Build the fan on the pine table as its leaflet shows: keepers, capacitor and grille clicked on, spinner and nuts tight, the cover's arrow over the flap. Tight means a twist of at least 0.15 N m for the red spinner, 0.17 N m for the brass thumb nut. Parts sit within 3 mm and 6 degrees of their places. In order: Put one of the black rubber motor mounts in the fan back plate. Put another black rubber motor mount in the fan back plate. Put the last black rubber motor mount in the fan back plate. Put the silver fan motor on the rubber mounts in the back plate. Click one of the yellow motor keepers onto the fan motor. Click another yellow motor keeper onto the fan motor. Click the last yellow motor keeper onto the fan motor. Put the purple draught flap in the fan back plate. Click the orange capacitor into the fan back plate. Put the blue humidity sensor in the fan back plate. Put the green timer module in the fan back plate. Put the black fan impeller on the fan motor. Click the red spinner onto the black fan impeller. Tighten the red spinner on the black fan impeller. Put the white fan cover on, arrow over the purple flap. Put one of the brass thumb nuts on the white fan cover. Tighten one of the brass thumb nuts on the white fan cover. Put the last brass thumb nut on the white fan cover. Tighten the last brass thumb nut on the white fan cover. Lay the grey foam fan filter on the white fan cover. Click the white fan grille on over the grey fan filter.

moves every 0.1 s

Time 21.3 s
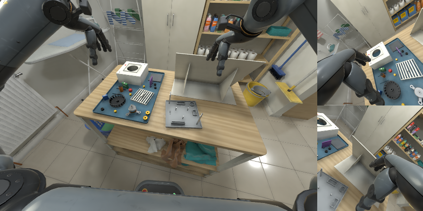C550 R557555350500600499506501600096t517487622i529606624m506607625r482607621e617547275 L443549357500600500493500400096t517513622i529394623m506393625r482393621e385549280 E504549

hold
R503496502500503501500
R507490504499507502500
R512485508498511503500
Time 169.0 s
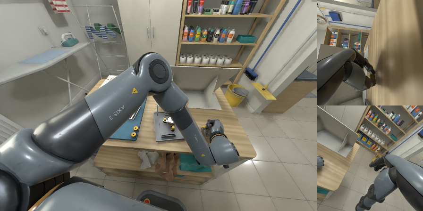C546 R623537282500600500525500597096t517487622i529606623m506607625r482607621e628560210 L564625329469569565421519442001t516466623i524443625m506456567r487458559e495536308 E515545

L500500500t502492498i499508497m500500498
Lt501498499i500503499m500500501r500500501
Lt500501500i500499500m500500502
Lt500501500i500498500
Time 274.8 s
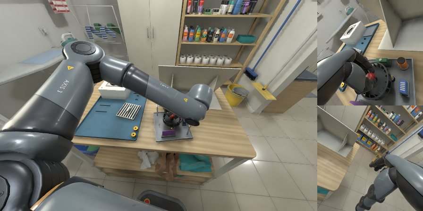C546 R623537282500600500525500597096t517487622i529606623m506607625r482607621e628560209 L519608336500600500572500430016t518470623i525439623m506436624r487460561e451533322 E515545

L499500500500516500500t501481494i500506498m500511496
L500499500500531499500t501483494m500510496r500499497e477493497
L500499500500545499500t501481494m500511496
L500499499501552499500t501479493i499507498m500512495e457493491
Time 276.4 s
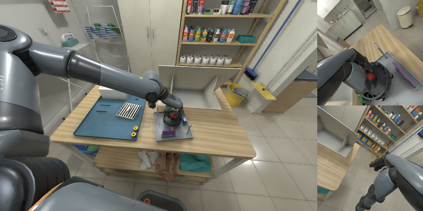C546 R623537282500600500525500597096t517487622i529606623m506607625r482607621e628560210 L519608335499600500400499501016t517471623i525440623m506437624r486457556e418522310 E515545

L500499501500526499500t500489497i500503499m500506498
L500499501500526499500t500499500i500501500m500501500
L501499501500517499500t500501500i500499500m500499500
L501499501500499500500t500502500i500499500m500499500
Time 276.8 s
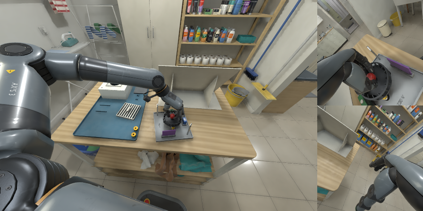C546 R623537282500600500525500597096t517487622i529606623m506607625r482607621e628560209 L519608335500600500404500529019t518473623i525438623m506436624r486457556e418532313 E515545

L501499501500484500500t499501500i500498500m500498500
L501499500500477500500t499502500i500497500m500497500e498481492
L501499500500474500500t499503500i500496500m500496500
L501500500500472500500
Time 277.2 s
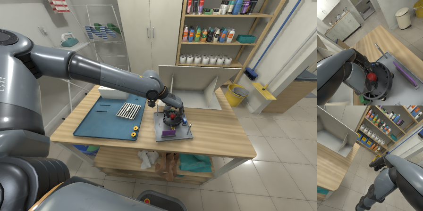C546 R623537282500600500525500597096t517487622i529606623m506607625r482607621e628560209 L519607335499600500400499494026t517475623i525435623m506432624r486457556e417524310 E515545

L501500499500471500500r500501502e496494495
L501500499500471500500i500497501m500499500r500501505e489515500
L500501500500470500500i500497501m500499500r500503506e488530504
L500500502500468499500i500497501m500499500r500502506
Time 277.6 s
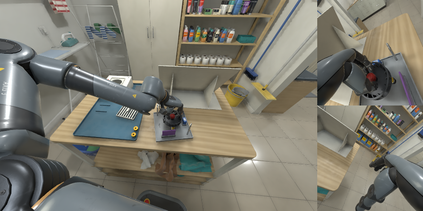C546 R623537282500600500525500597096t517487622i529606623m506607625r482607621e628560209 L519608335499600499413499451029t517476623i526431624m506430624r487460561e413529310 E515545

L500500502500459499500r500501505
L501500501500451500500i500499500m500499500r500500504
L502500501501448500500i500499500
L501500501501447500500e541505520
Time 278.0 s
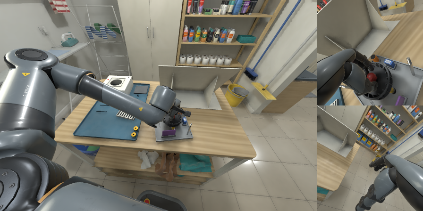C546 R623537282500600500525500597096t517487622i529606623m506607625r482607621e628560210 L519608336500600499458499409030t517476623i526430625m506430624r487460566e420535316 E515545

L500500501500447500500r500500501
L500500501499447501500t500498500i500503500m500503500e550502515
L499501500499448501500t500496500i500505500m500504500
L499501500500451502500m500504500e544500507
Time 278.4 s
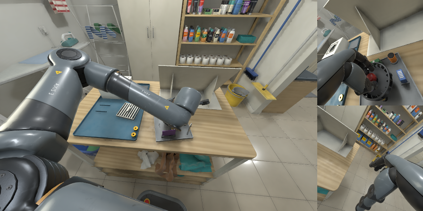C546 R623537282500600500525500597096t517487622i529606623m506607625r482607621e628560209 L519608336502600500544499410026t517475623i525433625m506432624r487460567e439537322 E515545

L500501500499461502500t500501500i500505500m500504500e539486501
L500500500499475501500m500504500e527480497
L500499499500495501500t500496499i500501499m500501499
L500499499500514501500t501484497i500506498m500505498r500499498
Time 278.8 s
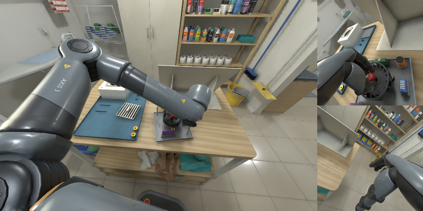C546 R623537282500600500525500597096t517487622i529606623m506607625r482607621e628559209 L519607336500600500567500426023t517475623i525437624m506435624r487460567e449532322 E515545

L500500499500533500500t502474492i499510496m500510495r500500497e477492497
L500500500500546500500t502476492i499511497m500511496
L499499499500552500500t502475491i499511497m500512495r500500497
L499499500500553499500t502474490i499511497m500513495r500500497
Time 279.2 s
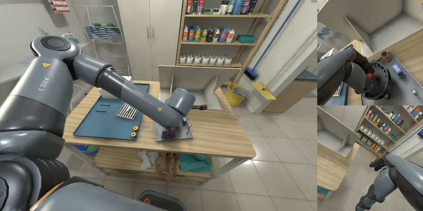C546 R623537282500600500525500597096t517487622i529606623m506607625r482607621e628560210 L520608336500600500502500400016t517470623i525439624m506436624r487460563e436530320 E515545

L499499500500553499500t502473490i499512496m500515494r500500497
L499499500501554500500t502474490i499510496m500513494r500500497
L499499500501554500500t502476492i499509497m500512496r500500497e462497481
L499499500500551499500t501479493i499507498m500510497
